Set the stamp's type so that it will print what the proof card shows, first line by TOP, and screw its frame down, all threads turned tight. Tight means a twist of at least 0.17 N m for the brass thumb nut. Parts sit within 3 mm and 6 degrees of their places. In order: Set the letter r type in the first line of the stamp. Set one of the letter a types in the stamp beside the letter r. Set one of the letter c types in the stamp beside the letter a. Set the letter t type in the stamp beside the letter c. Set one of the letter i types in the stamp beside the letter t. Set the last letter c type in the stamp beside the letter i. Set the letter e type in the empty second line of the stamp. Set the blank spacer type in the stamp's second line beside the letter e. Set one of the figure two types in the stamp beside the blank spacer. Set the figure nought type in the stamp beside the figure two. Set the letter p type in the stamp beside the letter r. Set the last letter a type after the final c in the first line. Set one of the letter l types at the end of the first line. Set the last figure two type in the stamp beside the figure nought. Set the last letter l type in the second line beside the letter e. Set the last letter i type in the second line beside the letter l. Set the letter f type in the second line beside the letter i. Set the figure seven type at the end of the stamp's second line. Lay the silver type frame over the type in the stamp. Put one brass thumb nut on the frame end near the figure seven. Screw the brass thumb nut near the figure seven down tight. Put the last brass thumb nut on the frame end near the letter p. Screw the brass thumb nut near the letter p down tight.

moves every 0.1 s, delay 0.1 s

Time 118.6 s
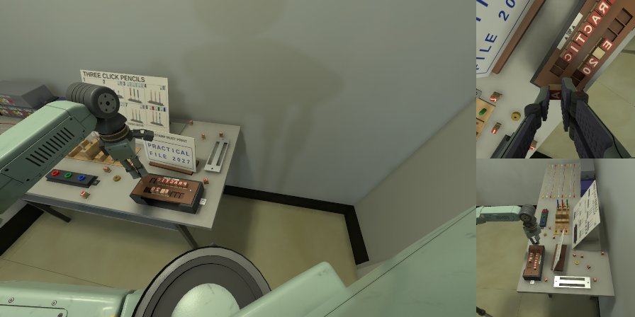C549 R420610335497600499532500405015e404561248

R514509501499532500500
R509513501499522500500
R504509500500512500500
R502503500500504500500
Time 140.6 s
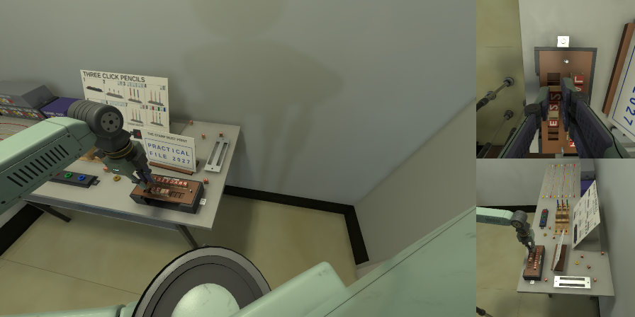C549 R425616327497600503518498598015e407551237

R501511499
R501508499
R501505499
R501502498
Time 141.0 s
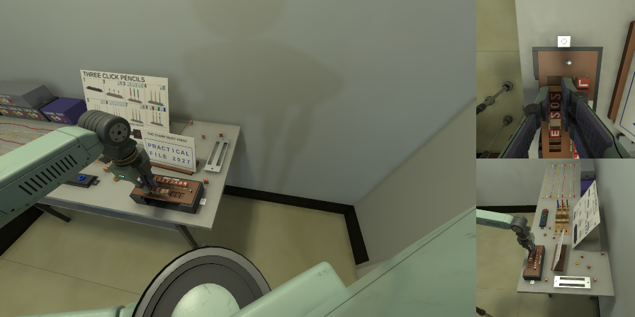C549 R425620326495600504519497598015e407553236

R501501498
R502501498
R502502499
R501503500498500499500
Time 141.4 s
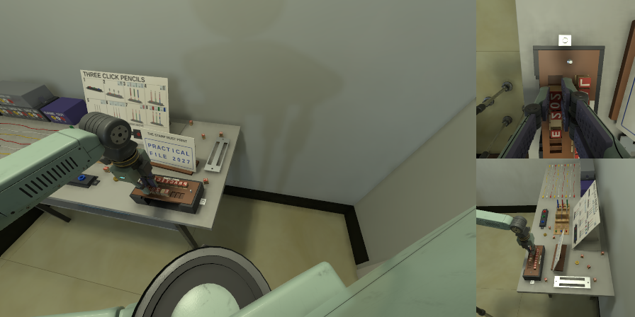C549 R425621326495600505519496598015e407553235

R499503501497500498500
R499503501497500497500
R498502501497500496500
R498501501
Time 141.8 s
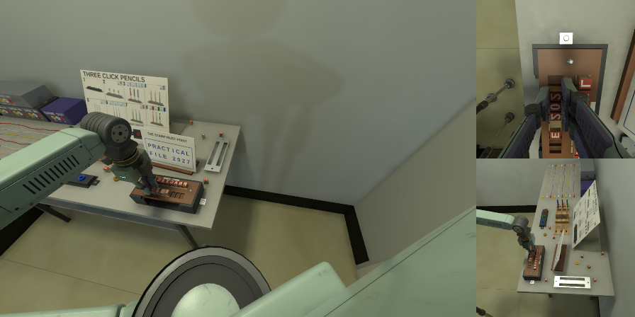C549 R426622326497600501519499598015e406554237

hold
hold
R500501500500500500510
R500501500500500500509
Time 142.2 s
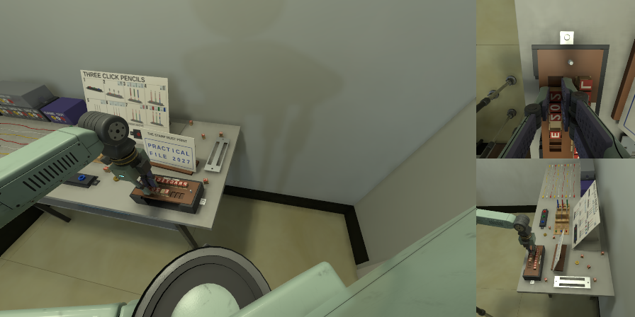C549 R425622326500600500519500598015e406555238

hold
hold
R500494501
R500484501
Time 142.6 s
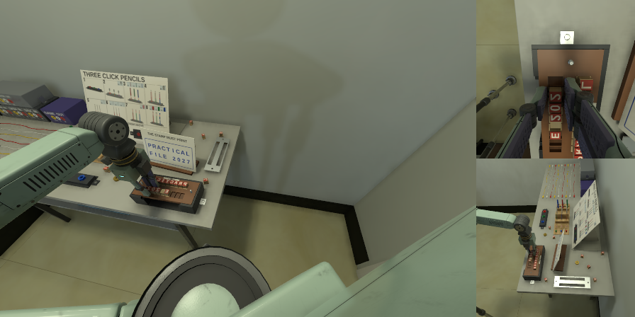C549 R425622326500600500519500598024e406555238

R506475505500502500506
R515470511499505500500
R522476517499509501500
R524491518500514501500
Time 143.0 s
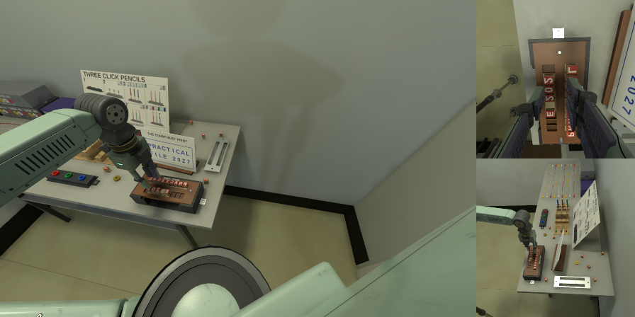C549 R429611330500600499524501597030e407550241

R526503517500521501500
R527510515499528501500
R528510513499533501500
R525507510500532501500
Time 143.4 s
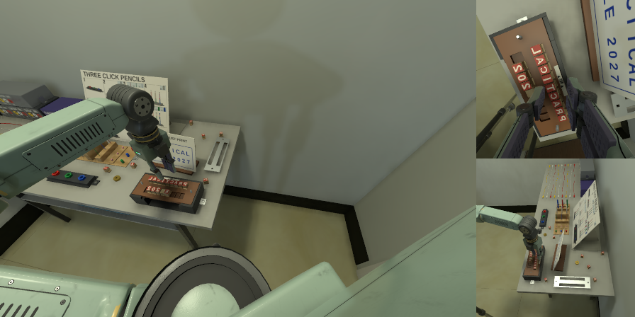C549 R441613336498600498556503583030e407550253

R526505510499533501500
R532505512499536501500e502510530
R534505514499532501500
R533505514499526501500
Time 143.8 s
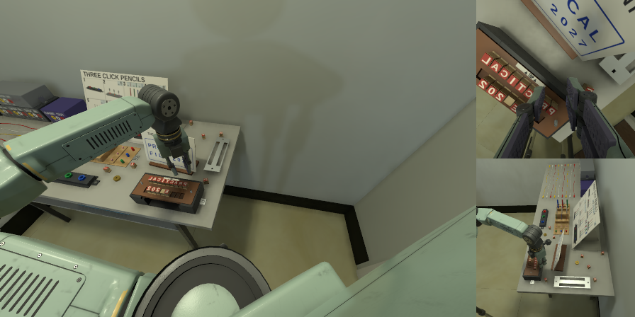C549 R453615341495600499589505546030e408553263

R531511511499519501500
R531522506499515501500
R526527501499512500500
R517527496500507500500
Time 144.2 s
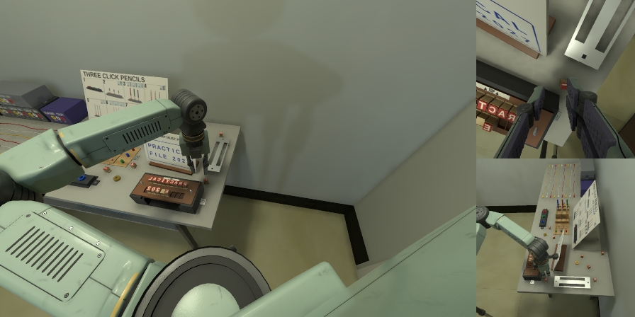C549 R466622345493600499598507520030e411555277

R508519495
R503508497
hold
hold
